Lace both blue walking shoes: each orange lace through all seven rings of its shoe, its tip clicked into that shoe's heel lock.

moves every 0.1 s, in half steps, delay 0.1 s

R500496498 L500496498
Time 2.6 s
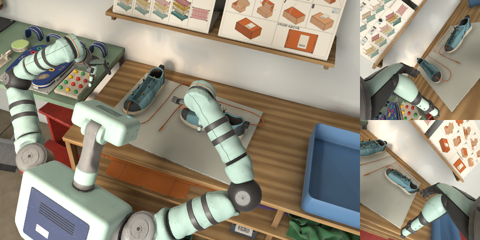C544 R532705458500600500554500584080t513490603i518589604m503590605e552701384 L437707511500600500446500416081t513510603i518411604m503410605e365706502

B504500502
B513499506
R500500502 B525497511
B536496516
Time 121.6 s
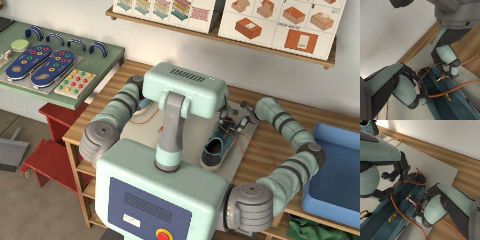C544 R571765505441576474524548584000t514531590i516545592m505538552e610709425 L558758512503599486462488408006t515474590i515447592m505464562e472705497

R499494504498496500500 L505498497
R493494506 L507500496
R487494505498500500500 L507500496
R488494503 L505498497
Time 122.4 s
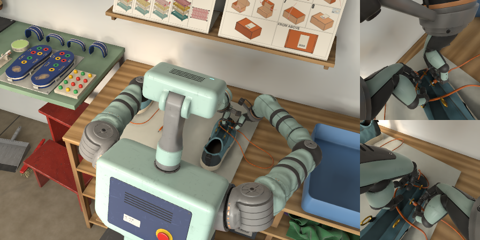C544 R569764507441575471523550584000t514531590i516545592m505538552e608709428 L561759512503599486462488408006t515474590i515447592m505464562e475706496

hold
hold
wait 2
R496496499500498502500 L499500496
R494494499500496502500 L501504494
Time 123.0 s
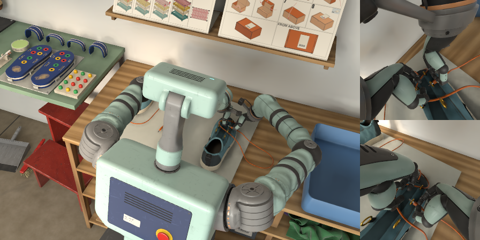C544 R568764507441575471523550584000t514531590i516545592m505538552e608709428 L561759512503599486463488408006t515474590i515447592m505464562e475706496

R494494499 L503508493
R494494501498498500500 L503510493
R492494502 L503508493
R492494500 L501504496
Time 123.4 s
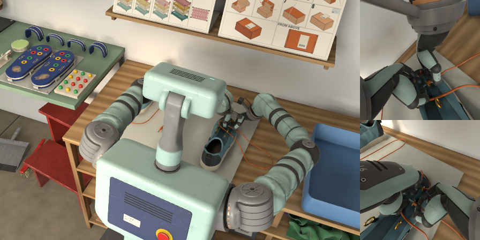C544 R567764508440574469520551584000t514531590i516545592m505538552e607709429 L562762510503599486463488408006t515474590i515447592m505464562e476707495

hold
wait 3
Lt500498500i500503500
Lt500496500i501505500
Lt500496500i501505500
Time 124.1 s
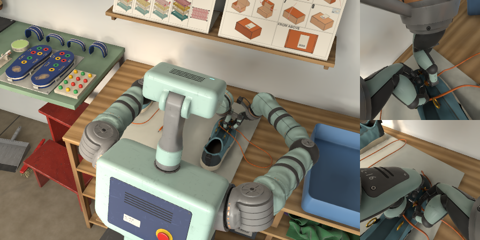C544 R567763508441574469520551584000t514531590i516545592m505538552e606709429 L562762510503599486463488408004t515473590i515449592m505464562e476708495

Lt500497500i501505500
R498496498 Lt500497500i501505500
Lt500497500i500505499
Lt500497500
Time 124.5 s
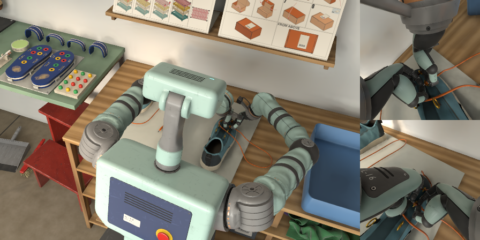C544 R567763508441574469520551584000t514531590i516545592m505538552e606709430 L562762510503599486463488408000t515469591i516455592m505464562e476708495

Lt500496500i499500500
Lt500500499i500501499
Lt500497498i501504498m500500499
Lt501495496i502507496m500500497
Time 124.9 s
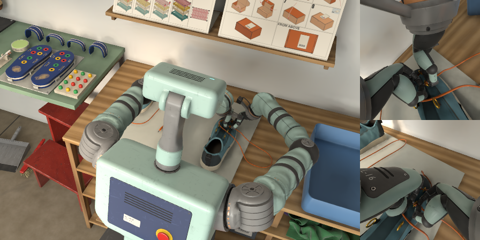C544 R567763508441574469520551584000t514531590i516546592m505538552e606709430 L562762510503599486463488408000t515467591i516455592m505464562e476708495

Lt501493496i502508495
Lm500500497
Lm500500497
hold
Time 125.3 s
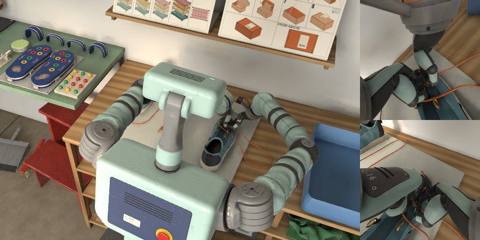C544 R567763508441574469520551584000t514531590i516545592m505538552e606709430 L562762510503599486463488408000t515467590i516456592m505464559e476708495

Lm500500497
hold
Lt501492495i502509495m500500497
Lt502487492i503513491
Rt501512493i503487491 Lt502485490i503515489m500499498
Rt500505498i501495497
Rt500499500i500501500 Lm500499499
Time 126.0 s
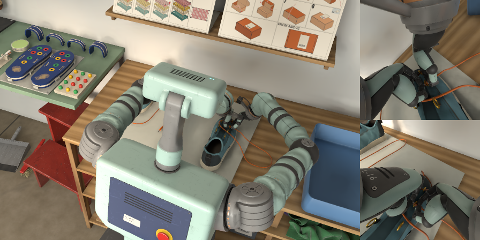C544 R567763508441574469520551584000t514531590i516545592m505538552e606709430 L562762510503599486463488408000t515467590i516456592m506463554e476708495

Rt500499500
Rt500498500i500502500
Rt500497500i500503500
Rt500495500i499506500m500500501
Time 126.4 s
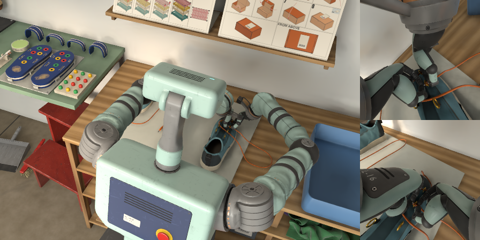C544 R567763508441574469520551584000t514530591i516547592m505538552e606709430 L562762510503599486463488408000t515467590i516456592m506462553e476708495

Rt500495500m500499504
Rt500497500m500498506
Rt501501500m500499506
Rm500500505
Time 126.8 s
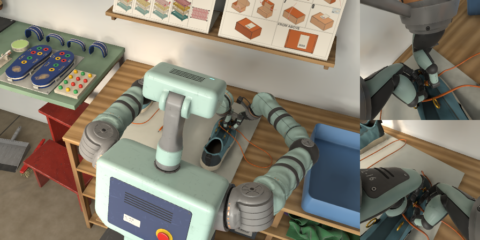C544 R567763508441574469520551584007t514525591i515552592m505537556e606709430 L562762510503599486463488408000t515467590i516456592m506462553e476708495

Rm500500502
Rm500500502
Rm500500502 L496496499
L494496499502500500500
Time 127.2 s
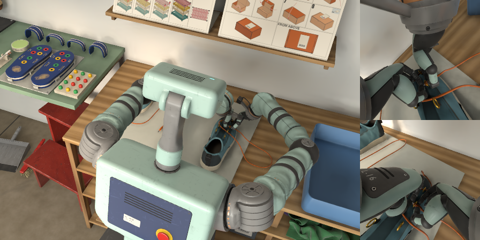C544 R567763508441574469520551584005t515527591i515553592m505536561e606709430 L562762510503599486463488408000t515467590i516456592m506462553e476708495

R501498496500500502500 L492494500504500499500e498494500
R503496495501500504500 L490494500504502501500
R505494497503500505500 L490492502509502502500
R507496496504500507500 L490492502513502503500
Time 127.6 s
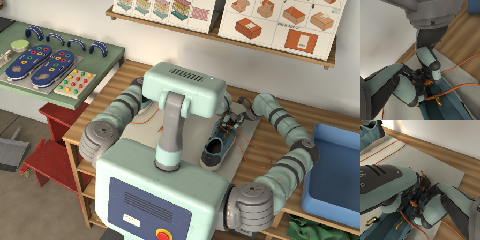C544 R567763508439573470519551584005t515527591i515553592m505536562e606710429 L561762511503599489462491408000t515467590i516456592m506462553e475707495

R509494496505500511500 L490490500518504506500
R514490497507502515500 L490488500521506510500
R518488496507502515500 L494488499519506510500
R517488494505500513500 L495490497514504509500
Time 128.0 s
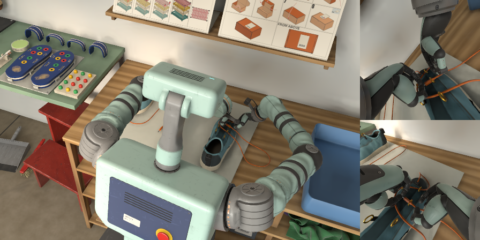C544 R570762508432569473515548586005t515527591i515553592m505536562e609712426 L559760512497600502459501409000t515467590i516456592m506462553e475705496

R512490497504500507500 L498492498509502504500
L498496498
hold
hold
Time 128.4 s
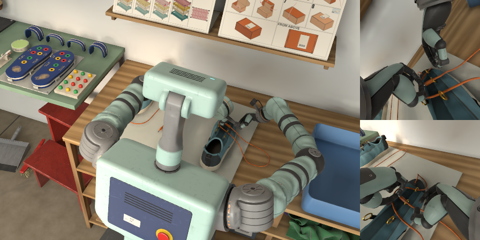C544 R572761507429566475513547587005t515527591i515553592m505536562e610714424 L558760512495600508458505409000t515467590i516456592m506462553e477704495

hold
L498496498
hold
L496496499
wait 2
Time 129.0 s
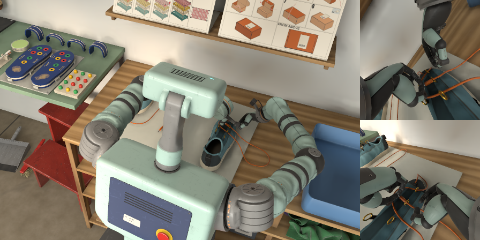C544 R572761507429566475513547587005t515527591i515553592m505536562e610714424 L558760512495600508458505409000t515467590i516456592m506462553e476704495

hold
R484492502507508494500
R468488505514518489500
R466490504514518489500
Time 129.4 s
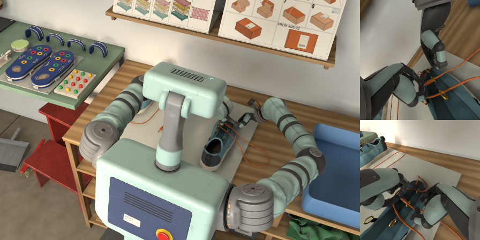C544 R570761508430569480518544588005t515527591i515553592m505536562e611713424 L558760512495600508458505409000t515467590i516456592m506462553e476704495

R470496503511512493500e502486502
R476500501507506496500
R482504500
R485506499
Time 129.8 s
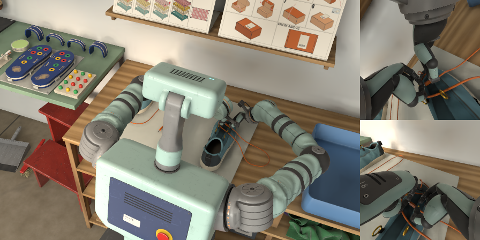C544 R564761510433573491527536589005t515527591i515553592m505536562e613710423 L558760512495600508458505409000t515467590i516456592m506462553e476704495

R487506497
R491502496
R495500497
hold
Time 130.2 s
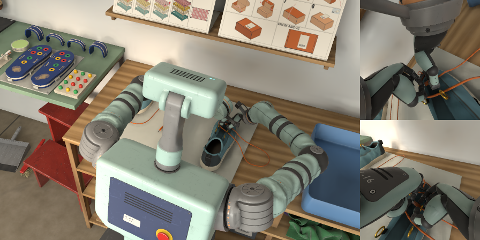C544 R562762509433573491527536589005t515527591i515553592m505536562e612710423 L558760512495600508458505409000t515467590i516456592m506462553e476704495

Rt500502500i501497500
Rt500504500i501494500
hold
Rt499503500i500494500
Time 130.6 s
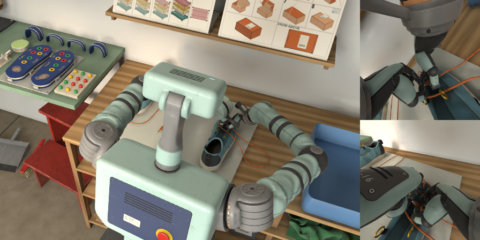C544 R562762509433573491527536589001t515529591i515549592m505536562e612711423 L558760512495600508458505409000t515467590i516456592m506462553e476704495

Rt499498499i500496499
Rt500501498i500497498
Rt501505497i501495496m500500498
Rt501508496i501494495m500500497
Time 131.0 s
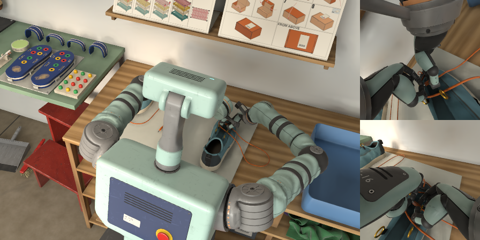C544 R562762510433573491527536589000t515529590i516546592m505536562e612711423 L558760512495600508458505409000t514467590i516457592m506462553e476704495

Ri501494496
Rt501504499i501496499m500500497
Rt500503499i500497499
Rm500500497
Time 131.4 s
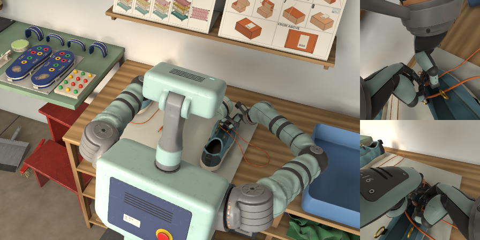C544 R562762509433573491527536589000t515530590i516545591m505536558e612711423 L558760512495600508458505409000t514467590i516457592m506462553e476704495

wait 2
Rm500500501 Lt503488493i502512492
Rm500500502 Lt501496498i501504498
Lt500501500i500499500
Lt500502500
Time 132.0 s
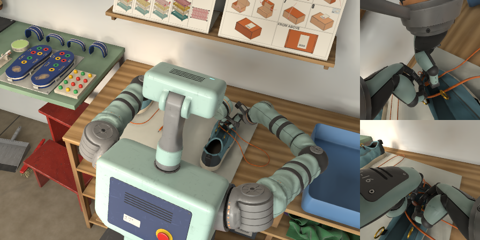C544 R562762509433573491527536589000t515530590i516546591m505536557e612711423 L558760512495600508458505409000t515467591i516457592m506462553e476704495

Rt501504498i501496498 Lt500502500i500498500
Rt501505498i501495498 Lt500503500i500497500
Lt500506500i499492500m500501502
Rt500506497i501494497 Lt500504500m500500505
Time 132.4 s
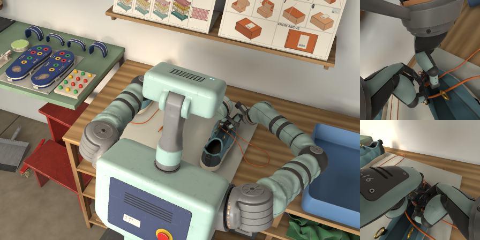C544 R562762509433573491527536589000t515530590i516545591m505536558e612711423 L558760512495600508458505409000t515470591i517455592m506462553e476704495

R498496498t500507497i501493496m500500499 Lm500500505
Rm500500498 Li499498500m500500505
Rm500500497 Lm500500504
L496492499m500501504
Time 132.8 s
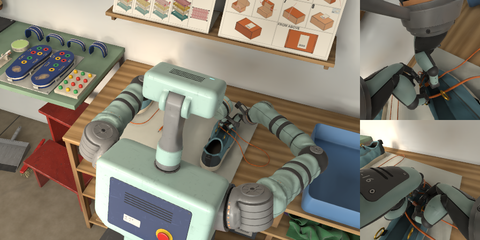C544 R562762510433573491527536589000t515530590i516545592m505536557e612711424 L558760512495600508458505409006t514473591i515448592m506463558e476704495

Rm500500498 L492486500
R494494499 L486480503
R490492502 L480478504
R484490504t501507497m500501499 L473474508
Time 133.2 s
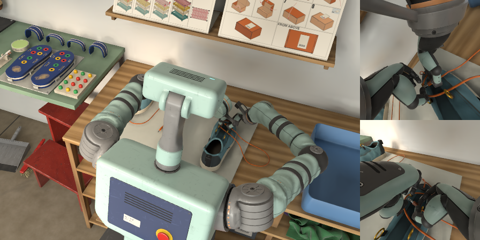C544 R562762510432573491527536589000t515530590i516545592m505537554e612710424 L557758513495600508458505409005t514474591i515447592m506464562e475703496

R479486505 L470472511
R479484505 L469476509
R482486504 L471480507500500502500
R486488501 L473482506
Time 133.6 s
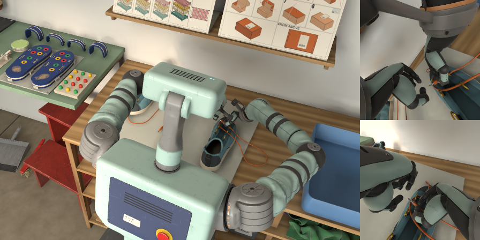C544 R558760511433573491527536589000t515530590i516545592m505537553e610709426 L551753515495600508458505410005t514474591i515447592m506464562e468700498

R486490501 L475484506
R482490502 L473486508
R482488502500502498500 L471490509500500498500
R488486494495508487500 L480496500498500492500
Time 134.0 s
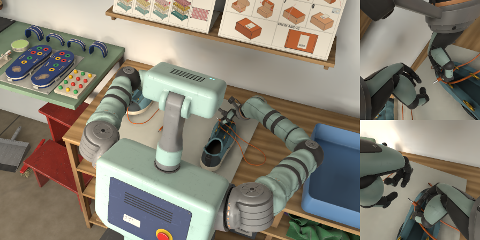C544 R555758512433573491527536589000t515530590i516545592m505537553e609708427 L545750517494599508458505409005t514474591i515447592m506464562e463698499

R495486485490514476500 L490502494495500487500
R498484482487516470500t501508496m500500499 L494508491494500483500
R500484482487516470500t501510495i502491495 L494508493494500481500
R498486482487516468500t501511494i502490494 L487508497494500481500
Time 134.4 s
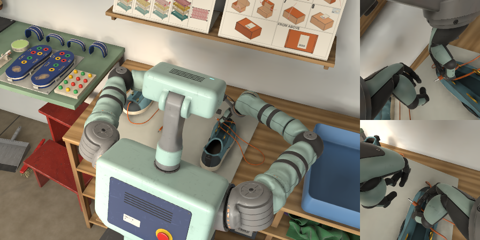C544 R554756510443582491540537584000t515530590i516545592m505537553e607700430 L542751517503600505458506409005t514474591i515447592m506464562e456700500

R498488482487512468500t502513493i503488492 L483508498494500483500
R503490485487500468500t502514492i503487491 L485508497494500483500
R510496490485490471500t502515491i503485490 L492508494494500483500e473514498
R512500491483484471500 L500508490494500483500
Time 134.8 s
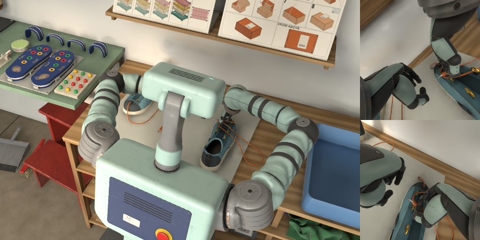C544 R555755507463592486554534577000t515531590i516545592m506537552e601690434 L540753516517599500459507409005t514474591i515447592m506464562e448704500

R510502492484480473500t501512494i502489493 L502508489494500483500
R512504491484480473500t501510495i502491494 L500508490494500483500
R510504492486482474500t501507497i501493496 L498508490494500481500
R507508496490486484500t501507496 L500508490494500483500
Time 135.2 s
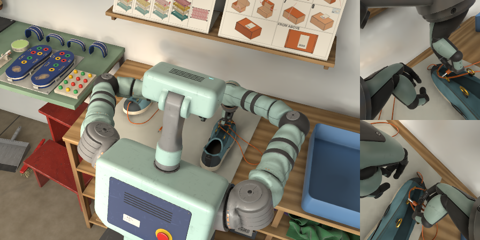C544 R558756505486594470551533580000t515531590i516545592m506537552e594688439 L541755514529595496460508409005t514474591i515447592m506464562e443708500

R504510499496494493500 L502506489495500485500
R504508499499498496500 L503502493496500491500
L501500496499500496500
hold
